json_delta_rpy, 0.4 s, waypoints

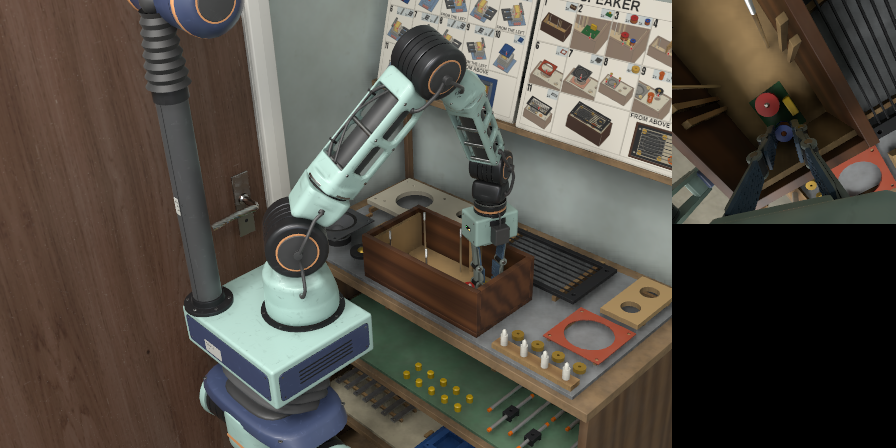R 451 -70 71, 0 0 -100, 94 -34 0, 25. Base. Camera -675 -999 1090, 54 67 -51, 75 -65 -7

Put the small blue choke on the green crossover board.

{"arm": {"position": {"x": 0.0, "y": -0.7, "z": -21.1}, "grip": 0.16}, "base": {"forward": 0.0, "left": 0.2, "turn_left": 0.0}}
